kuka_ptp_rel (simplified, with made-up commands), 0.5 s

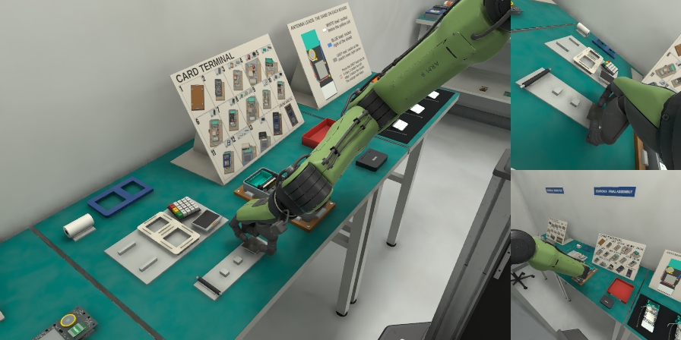R joints -13 38 102 -91 96, 342 -462 829, 0 0 -100, 4 -100 0, 18, tips 17 24 106, 17 70 107, 6 43 68, -10 41 61. Torso joints 788. Base. Camera 804 -78 1443, -63 -52 -57, -64 77 0

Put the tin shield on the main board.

PTP_REL {A1 -0.01, A2 0.08, A3 0.01, A4 0.00, A5 0.02}
GRIP(15.3)
SET_thumb({thumb_x -0.2, thumb_y 1.2, thumb_z 0.0})
SET_index({index_x 0.2, index_y -1.2, index_z 0.6})
SET_torso({t1 9.1})
